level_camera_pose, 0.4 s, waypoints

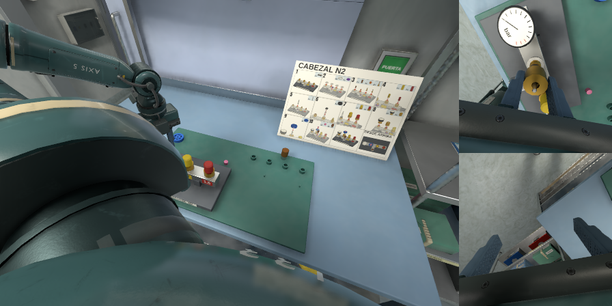R 386 228 -14, 0 100 0, -68 0 73, 110. L -196 409 426, -1 100 0, 80 1 59, 33. Base. Head 47 46. Camera 558, 0 72 70, 100 0 0
R597557246500600500432500573110 L451602357499600500580501559033 B500500500 E500500

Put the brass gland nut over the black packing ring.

L451603356499600500580501559022
